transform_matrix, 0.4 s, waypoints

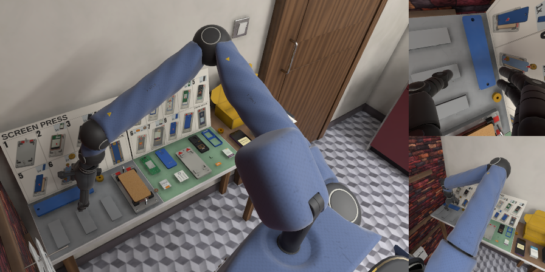R 744 164 67, 32 17 -93, 90 -36 25, 99, tips 0 -64 177, 15 57 178, -15 57 178. Base. Camera -37 348 1057, 51 -52 -69, -64 -76 9
matrix: 0.293 0.899 0.325 0.744 0.917 -0.360 0.169 0.164 0.269 0.248 -0.931 0.067; gripper: 0.099; thumb: 0.000 -0.064 0.177; index: 0.015 0.057 0.178; middle: -0.015 0.057 0.178
base: 0.000 0.000 0.000

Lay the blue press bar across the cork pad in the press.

matrix: 0.081 0.997 0.017 0.769 0.997 -0.081 -0.005 0.216 -0.004 0.017 -1.000 0.049; gripper: 0.096; thumb: 0.000 -0.060 0.177; index: 0.015 0.059 0.178; middle: -0.015 0.059 0.178
base: 0.000 0.000 0.001
